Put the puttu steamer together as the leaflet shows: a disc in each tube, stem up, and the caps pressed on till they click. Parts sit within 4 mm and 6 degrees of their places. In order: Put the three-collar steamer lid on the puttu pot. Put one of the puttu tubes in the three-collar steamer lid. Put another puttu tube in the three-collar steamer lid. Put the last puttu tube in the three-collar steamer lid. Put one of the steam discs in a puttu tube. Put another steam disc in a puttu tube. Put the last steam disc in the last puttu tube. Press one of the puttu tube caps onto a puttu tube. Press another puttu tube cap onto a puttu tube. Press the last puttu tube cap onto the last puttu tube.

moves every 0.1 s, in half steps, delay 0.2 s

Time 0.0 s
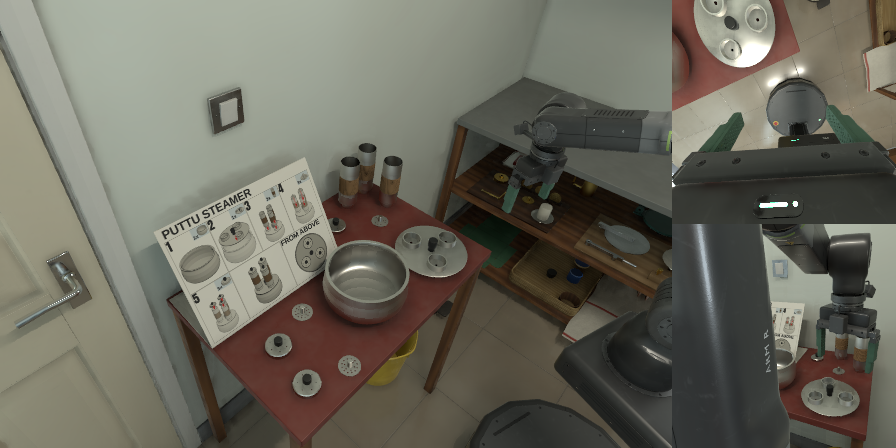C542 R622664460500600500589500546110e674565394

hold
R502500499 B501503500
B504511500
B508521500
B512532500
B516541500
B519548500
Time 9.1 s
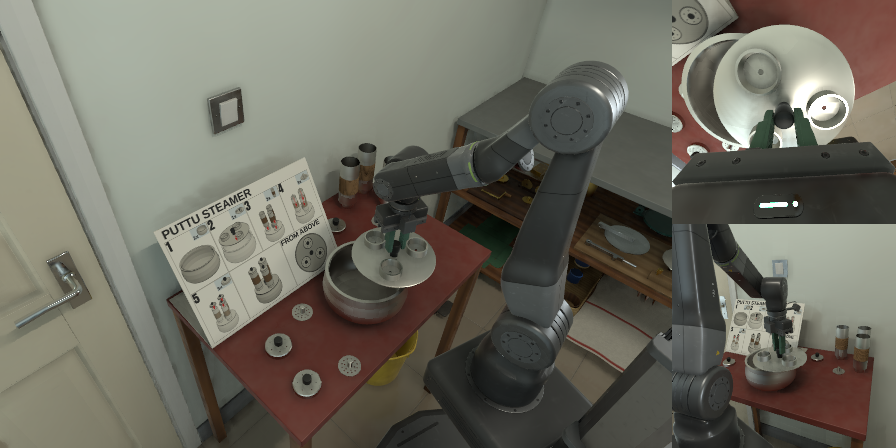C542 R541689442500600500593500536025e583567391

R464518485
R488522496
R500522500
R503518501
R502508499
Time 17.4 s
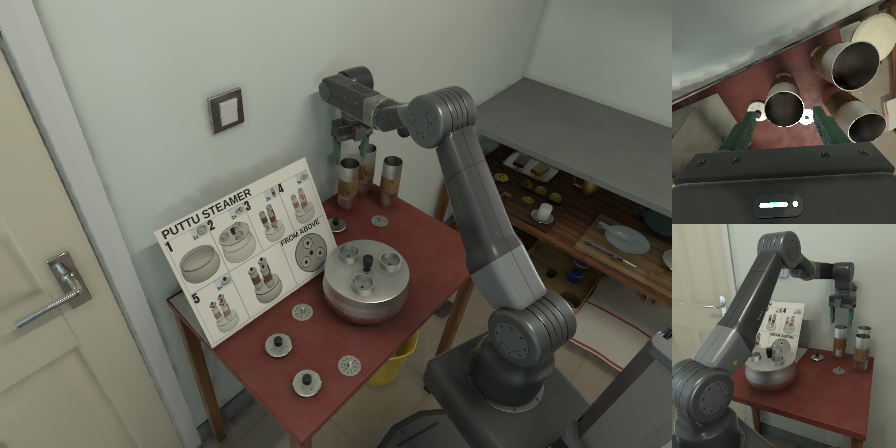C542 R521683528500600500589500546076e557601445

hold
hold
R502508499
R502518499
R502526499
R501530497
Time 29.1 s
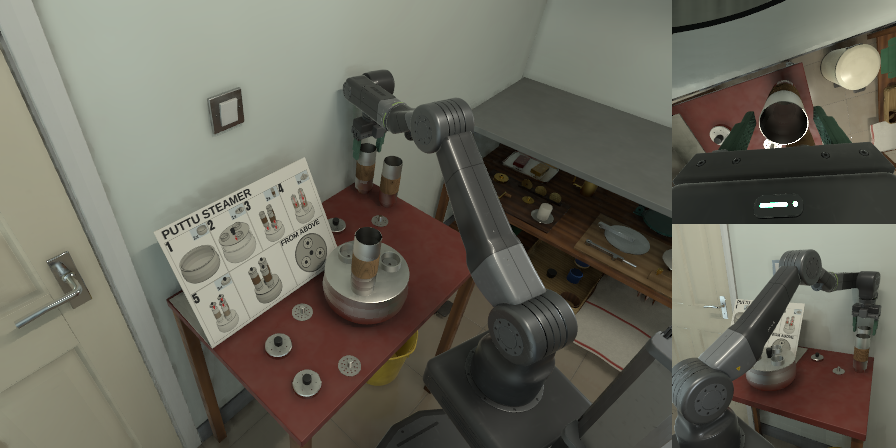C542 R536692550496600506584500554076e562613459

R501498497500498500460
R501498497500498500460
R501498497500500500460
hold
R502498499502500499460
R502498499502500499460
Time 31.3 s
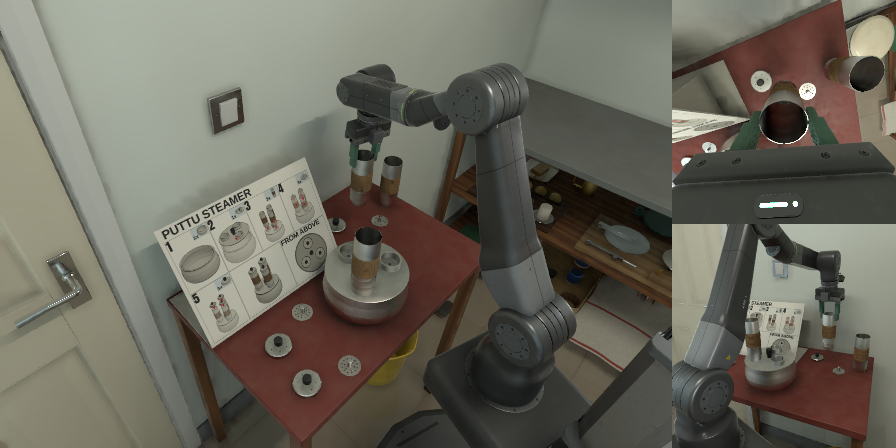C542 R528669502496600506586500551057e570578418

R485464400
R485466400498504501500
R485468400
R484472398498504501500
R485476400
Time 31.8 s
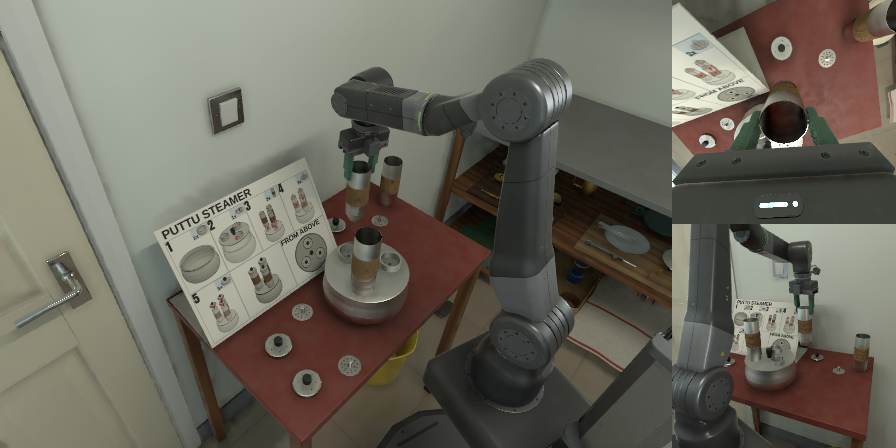C542 R523660475497600506588500548057e578569399

R486480402
R488490419
R493504445
R496508472
R498504489
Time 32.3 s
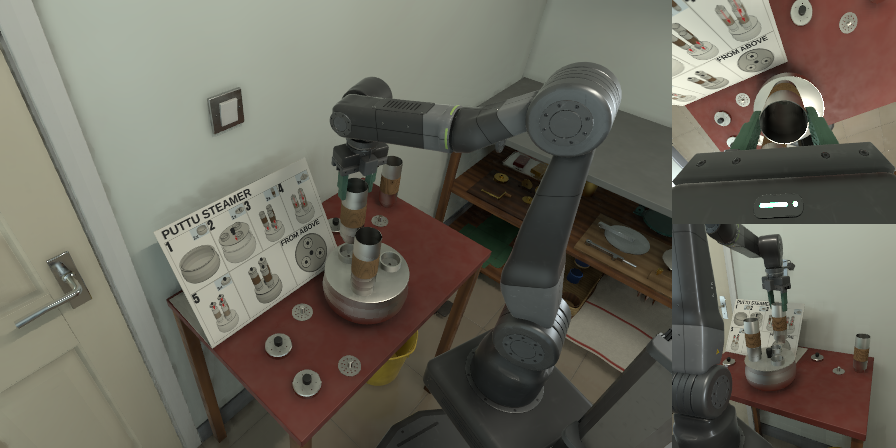C542 R519656451497600506588500547057e585566388

hold
hold
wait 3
R503500501
hold
hold
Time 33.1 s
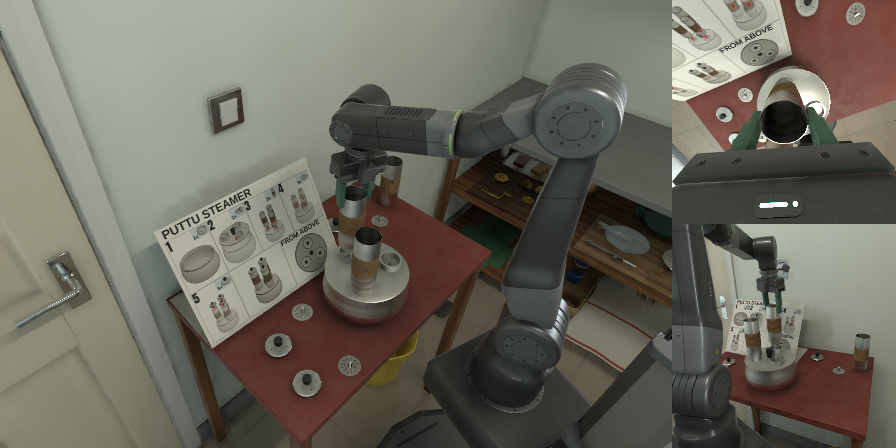C542 R519657449497600506588500547057e585566387

hold
R502508499
R502520499
R502526499
R502526499
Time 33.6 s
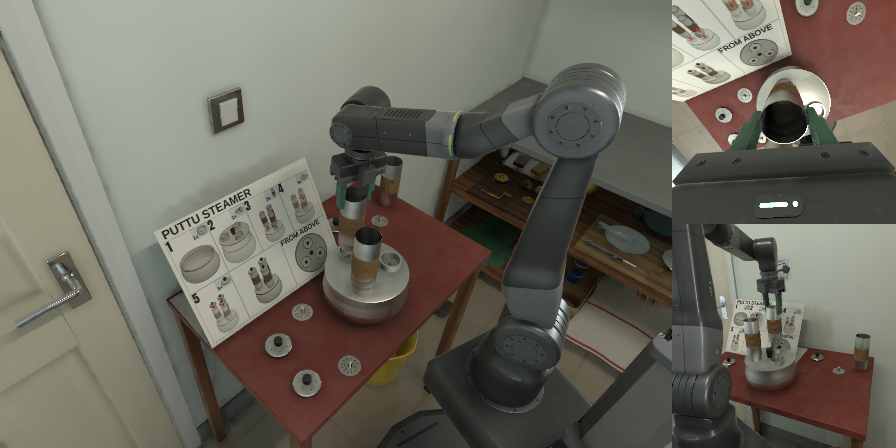C542 R519659449497600506588500547057e585566388

R502524499
R503522501
R503512501
hold
hold
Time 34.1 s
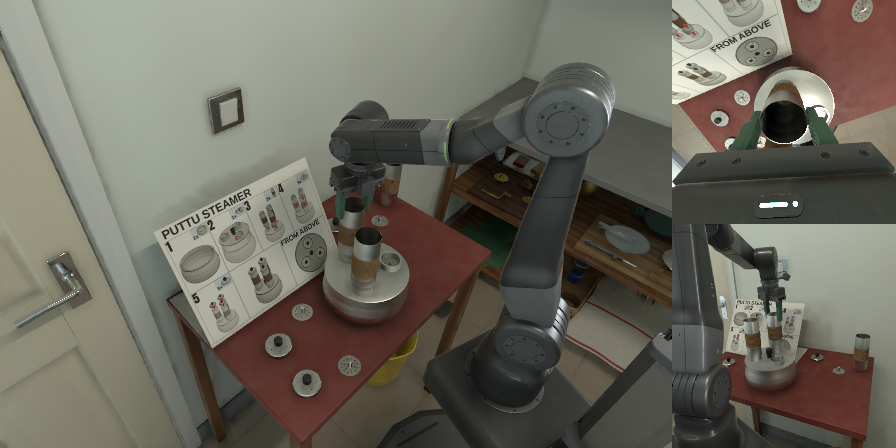C542 R519666449497600506588500547057e582567389

R502500499500502500515
hold
R502500499500500500500
hold
hold
hold
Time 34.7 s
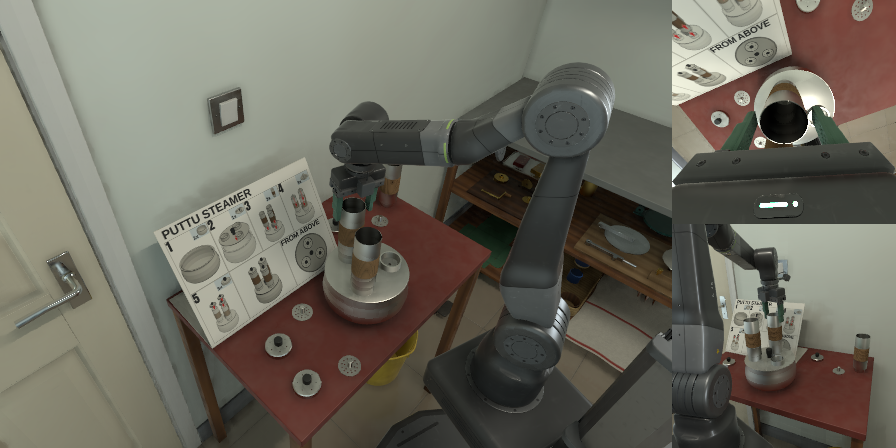C542 R519666449496600506589501546072e583567389

R502488499
R502470499
R502458503
R505454511
R514462532500500500504
R525478560
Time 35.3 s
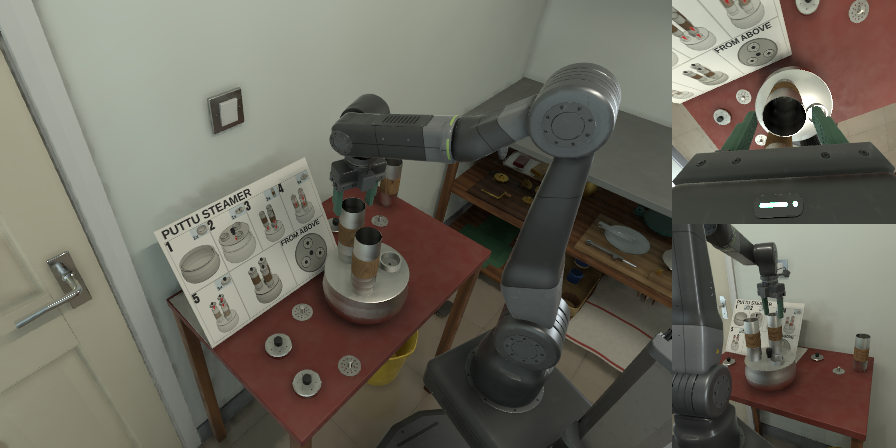C542 R519659449496600506589501546072e585566388

R533496583
R538508595499500498500
R541516595
R541520595499500498500
R543524594497500499500
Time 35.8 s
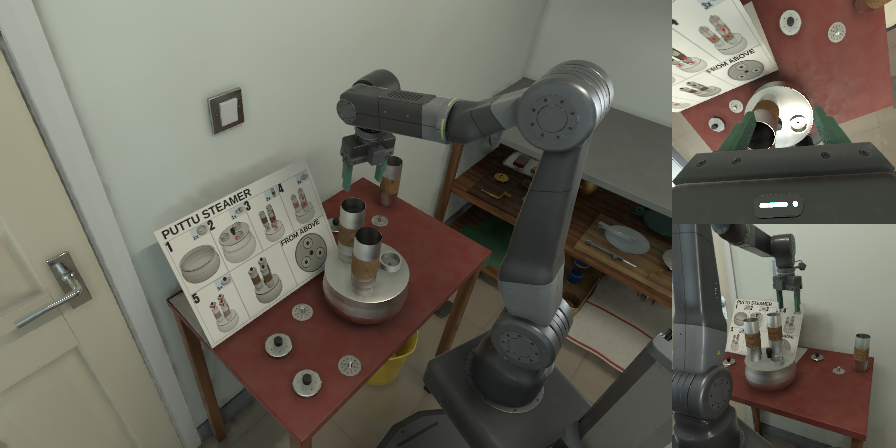C542 R527657469497600505589501546076e581568398

R543526594499500498500
R541528592499500498500
R540530591499500498500
R542532590499500498500
R542532590499500498500
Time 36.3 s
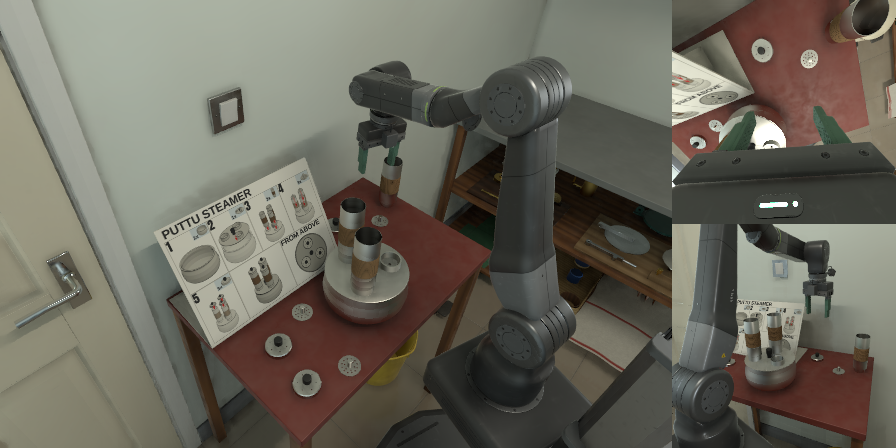C542 R537664495498600502589501546076e575575416

R542532590499500498500
R542532590
R541536588501500497500
R539540585
R531542568500500500500
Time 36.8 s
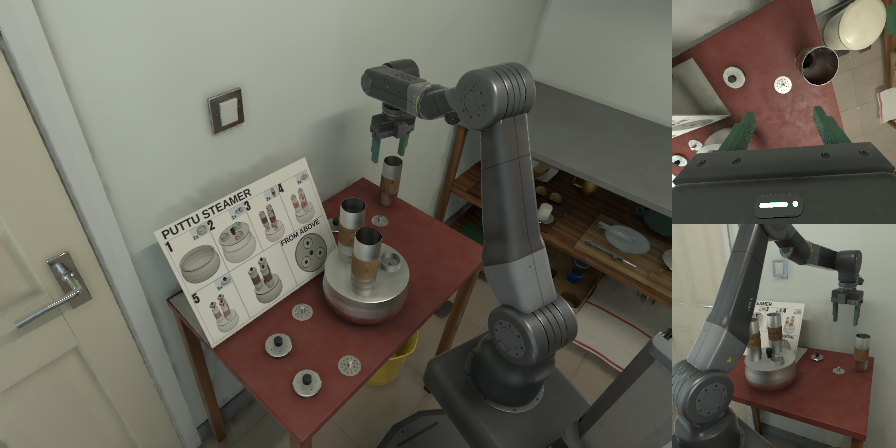C542 R549673520499600500589501546076e573587437

R519538540
R508526516
R502512503
hold
R501498497
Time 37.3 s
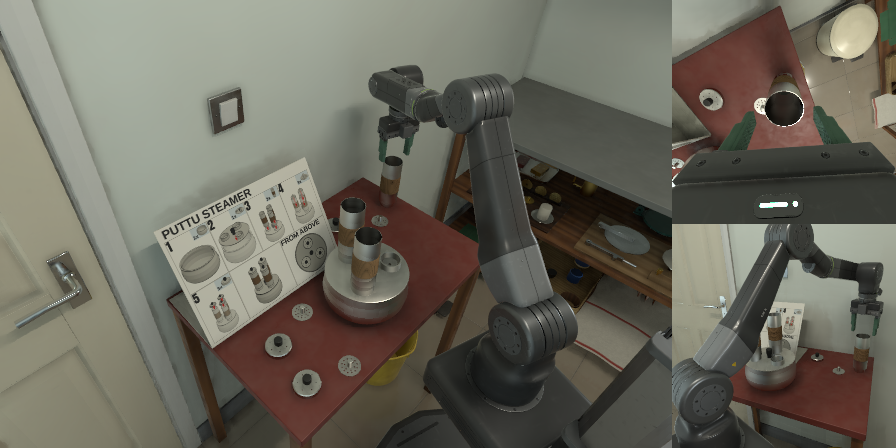C542 R554683533500600500589500546076e573595447

hold
hold
hold
R499498496
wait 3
R501506497
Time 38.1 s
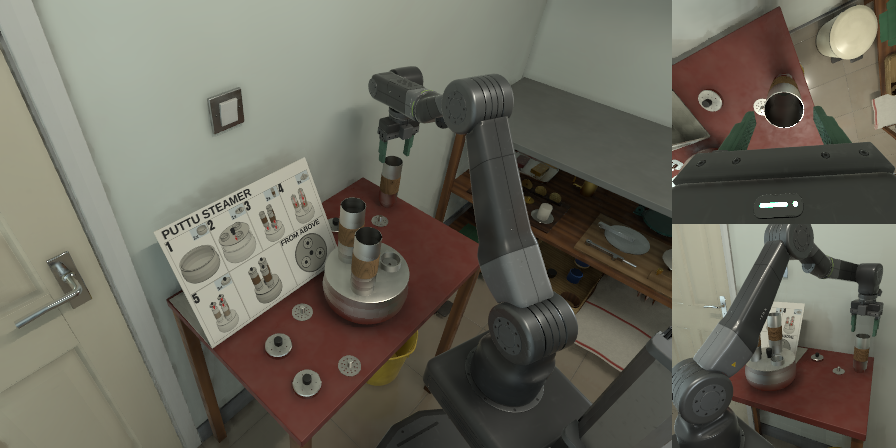C542 R554683532500600500589500546076e573595446

R501518497
R499528498
R499530498
R501528497
R501522497
hold
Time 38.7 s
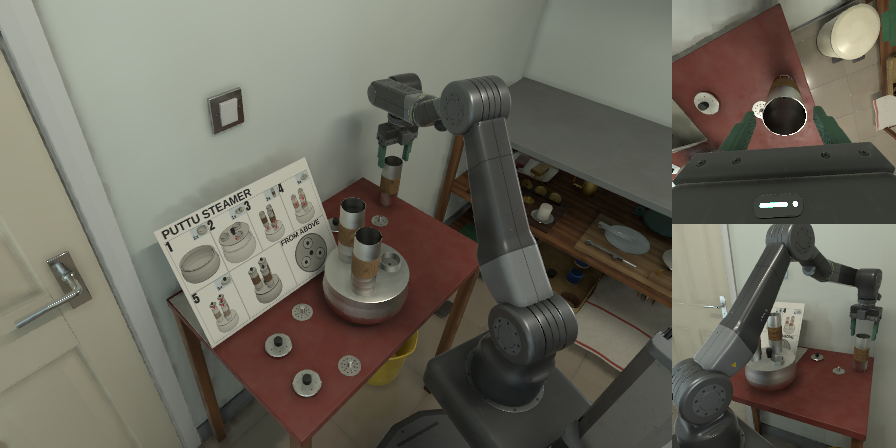C542 R554689532500600500589500546076e572596448

R501502497
hold
R502498499
hold
hold
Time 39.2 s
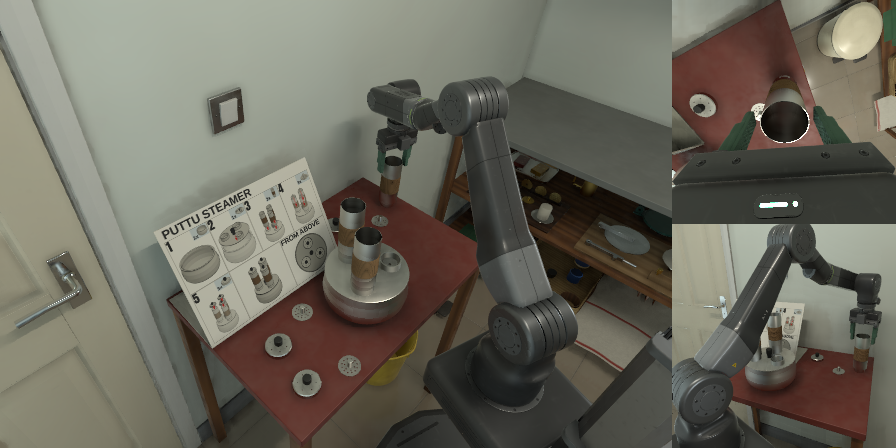C542 R554691532500600500589500546076e572597449

R499498498500500500460
R499498498500500500460
R501498497500500500460
hold
R501498497500500500460
R501498497502500499490
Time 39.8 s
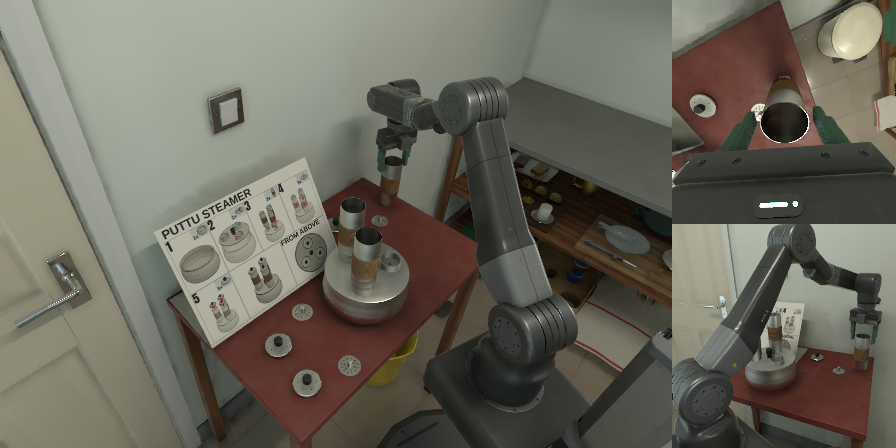C542 R554691532500600500589500546058e572597449

R500490493502500499490
R498474487500500500490
R497458466
R493448435
R491446413
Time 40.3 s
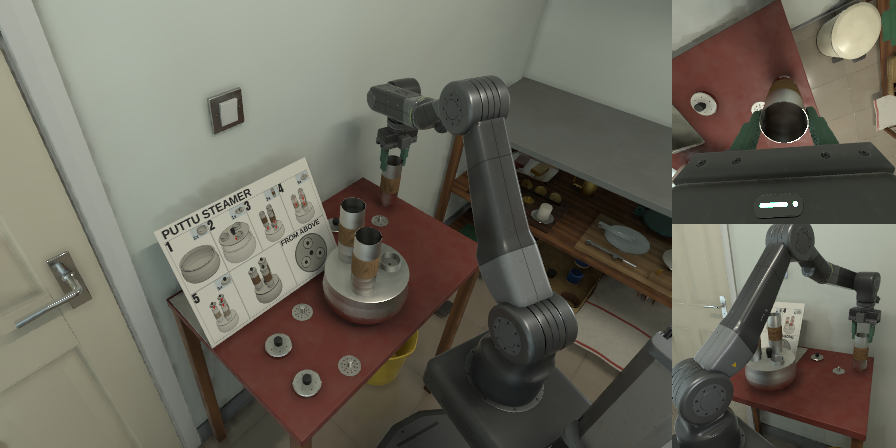C542 R554688530500600500589500546057e573593445

R490450404
R490454401
R489456400
R489456400
R489458400
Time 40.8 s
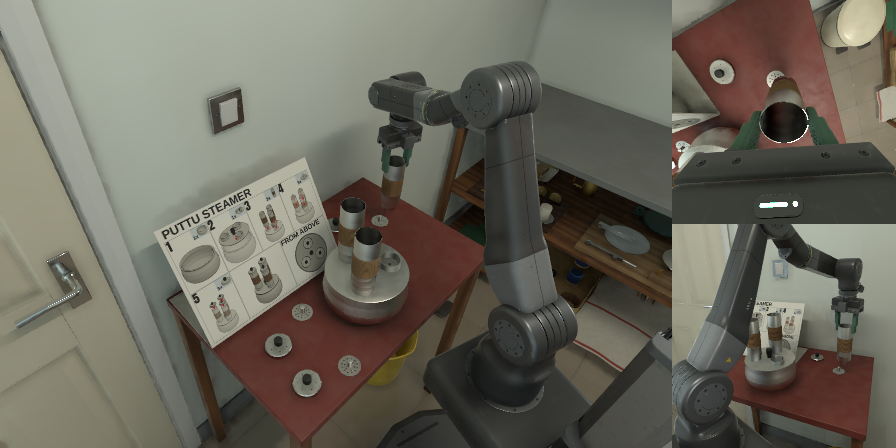C542 R551675507500600501589500546057e577578423

R489458400
R489458400
R489460400
R489462400
R490464397
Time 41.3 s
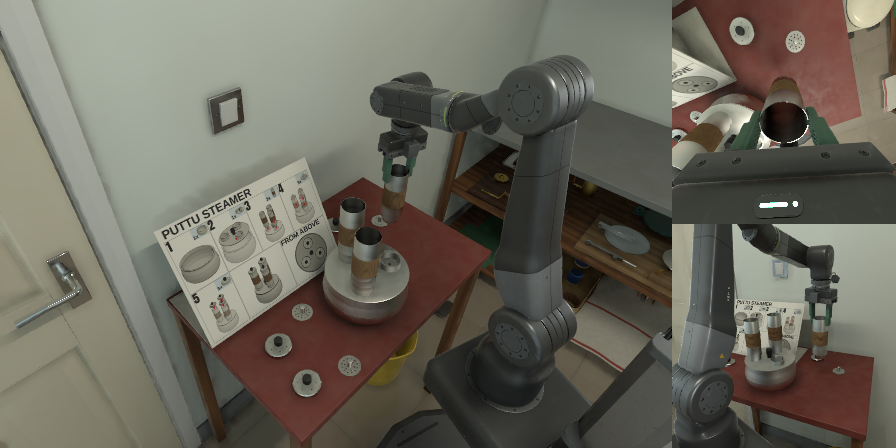C542 R548664480500600501589500546057e585568400

R490466397
R491472398
R490478401
R490490418
R493502445
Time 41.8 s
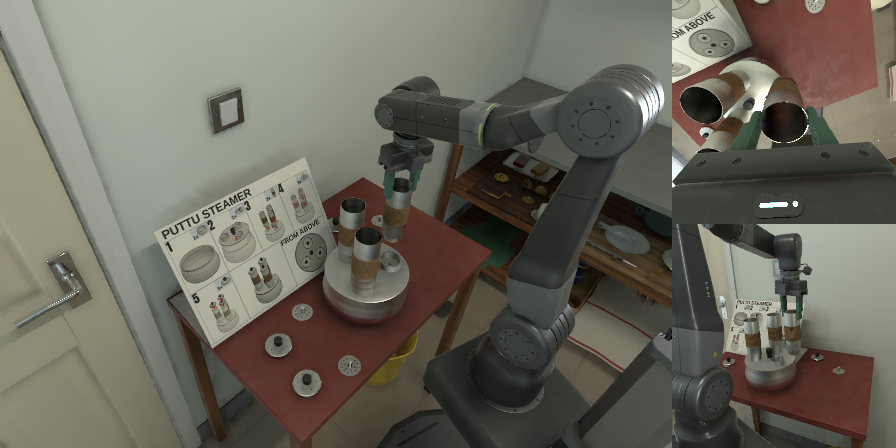C542 R546656452500600501589500546057e598565381

R496508472
hold
R499500498
hold
hold
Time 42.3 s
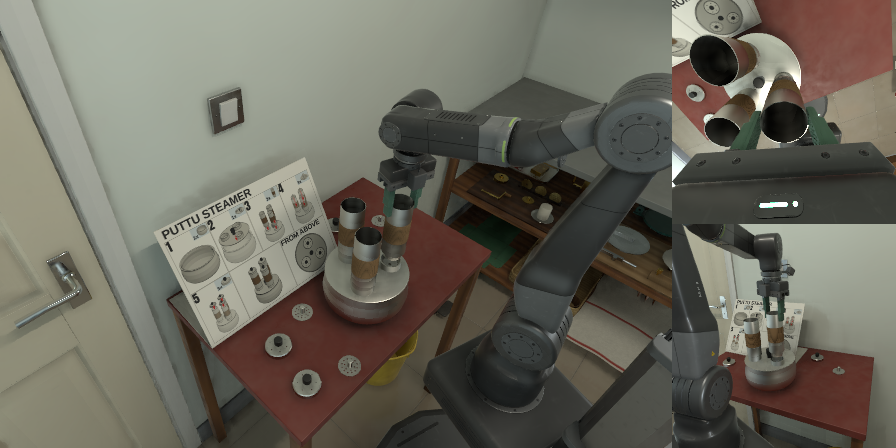C542 R544657442500600500589500546057e602564378

hold
hold
R501500502
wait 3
R501508502
R501520502
R503526501
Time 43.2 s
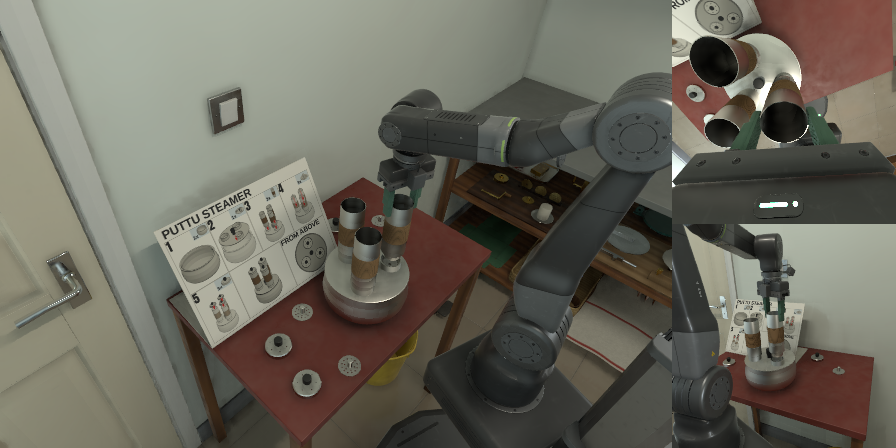C542 R544657442500600500589500546057e601564378

R502526499
R502524499
R502522499
R502514499
hold
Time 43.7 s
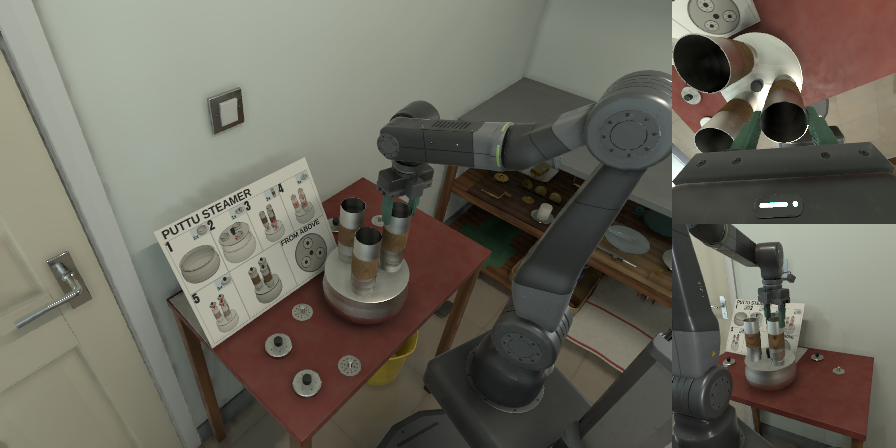C542 R544664442500600500589500546057e599564380

hold
hold
R501498502498500501515
hold
hold
hold
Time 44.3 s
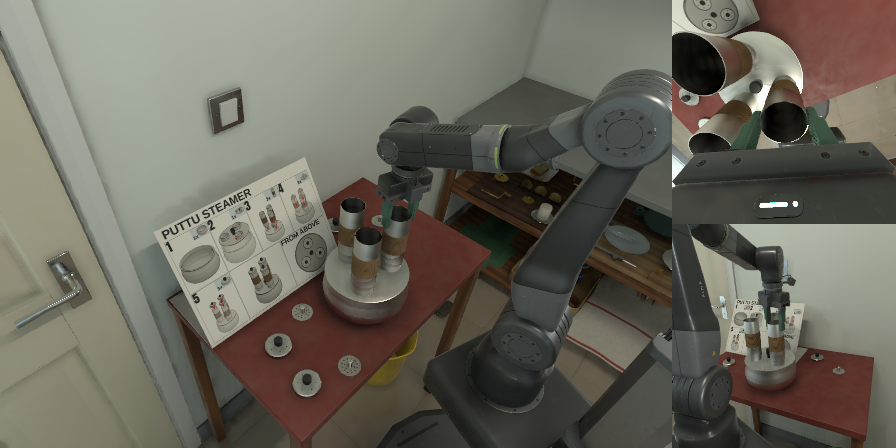C542 R544665442499600499589501546057e598564380

hold
hold
R502490499
R502472499
R501456494
R500452486
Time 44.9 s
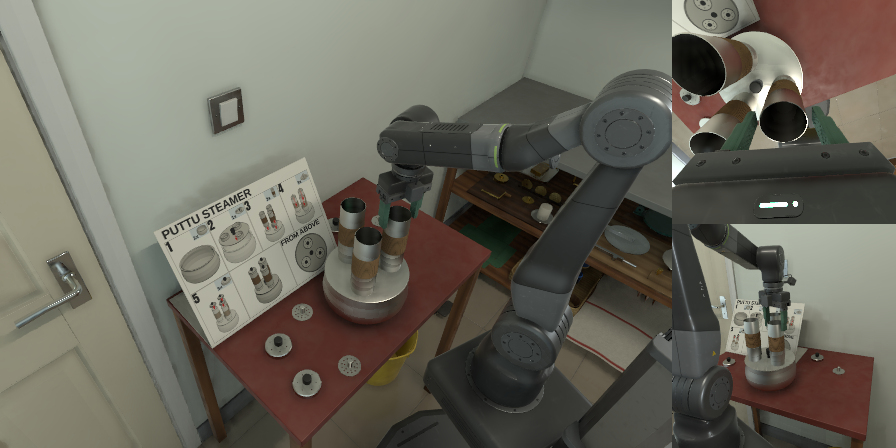C542 R544664442499600499589501546072e600564379

R498458463500500500460
R496470431500500500460
R492490407500500500460
R486508399
R480530403500500500472
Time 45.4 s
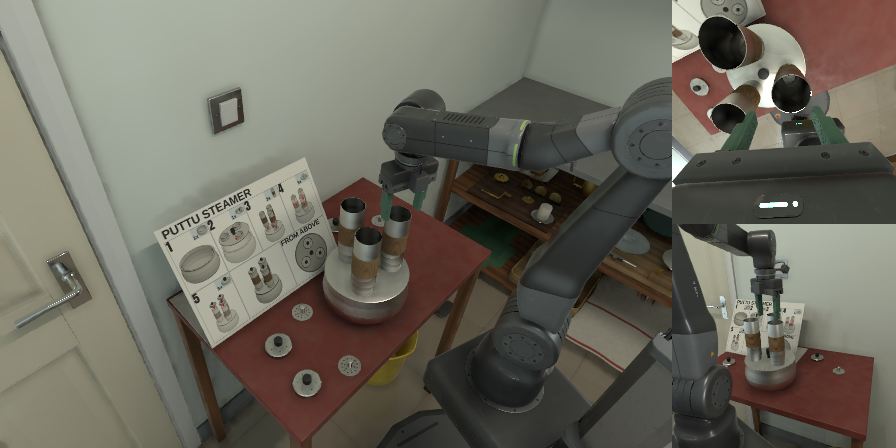C542 R544653431499600500589501546067e611565372

R475550414
R471568426
R467580435
R466586444
R465590451
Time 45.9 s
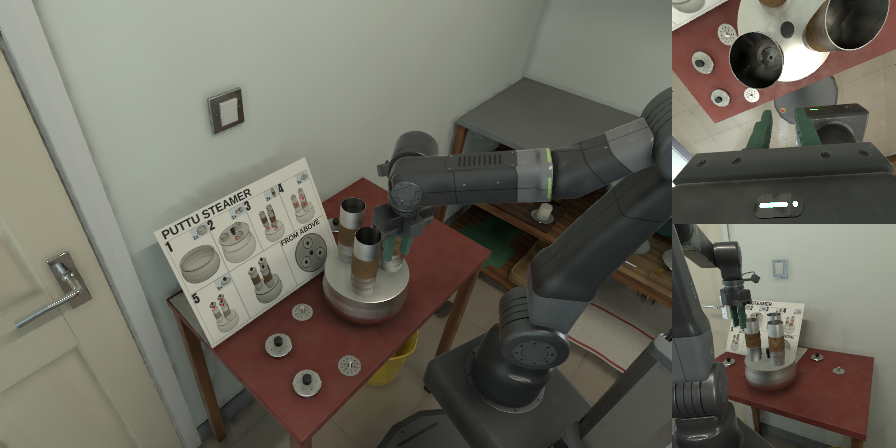C542 R537665408500600501589500546028e612565376

R464592456
R465594458
R468596461
R467596464
R466596467
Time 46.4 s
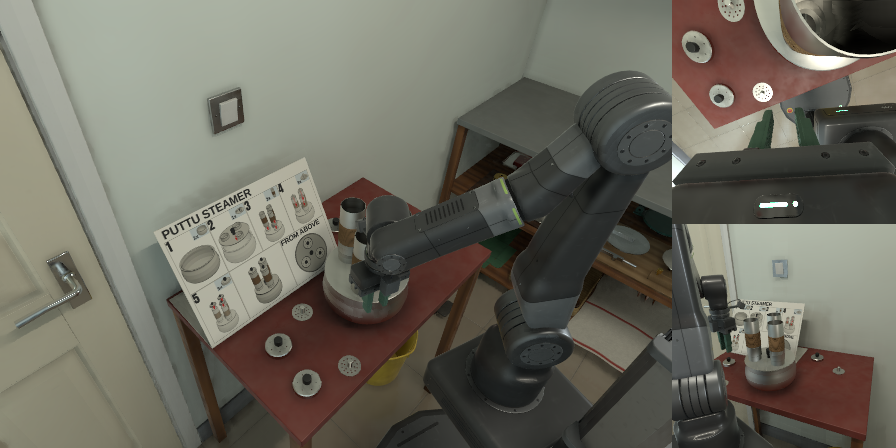C542 R528690395500600501589500546028e587565377

R470596469
R477586477
R487564487
R496538493
R502516499
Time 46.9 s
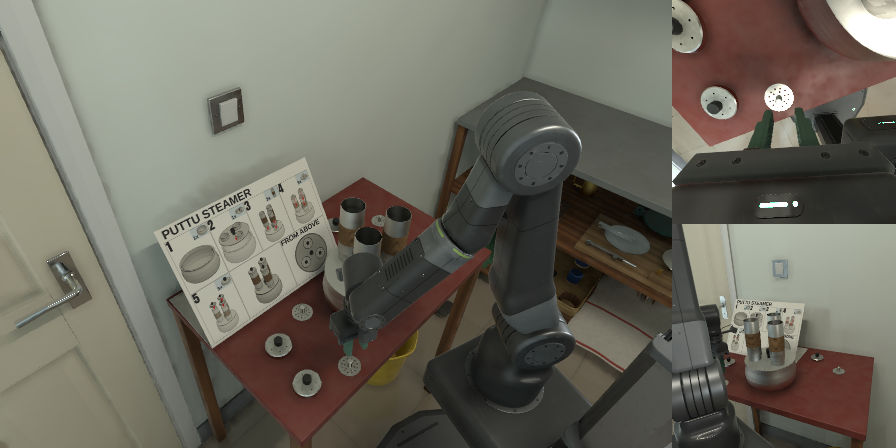C542 R520714387500600501589500546028e558574374

hold
R501500502
hold
R498506501
R498518504
